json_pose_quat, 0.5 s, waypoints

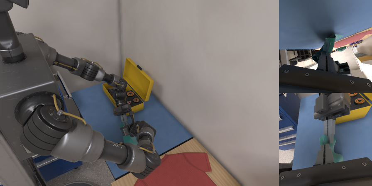R 460 49 100, 1 73 -68, 100 -1 0, 2. L 476 84 84, -24 -83 -50, 74 -49 46, 2. Base. Camera 88 -672 1072, 41 64 -65, 85 -52 3
{"right": {"position": [0.460, 0.049, 0.100], "rotation": [0.281, -0.651, -0.645, -0.284], "gripper": 0.002}, "left": {"position": [0.476, 0.084, 0.084], "rotation": [0.400, 0.810, 0.308, -0.298], "gripper": 0.002}, "base": [0.000, 0.000, 0.000]}

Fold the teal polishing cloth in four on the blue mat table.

{"right": {"position": [0.454, 0.049, 0.101], "gripper": 0.016}, "left": {"rotation": [0.400, 0.810, 0.308, -0.299], "gripper": 0.000}}
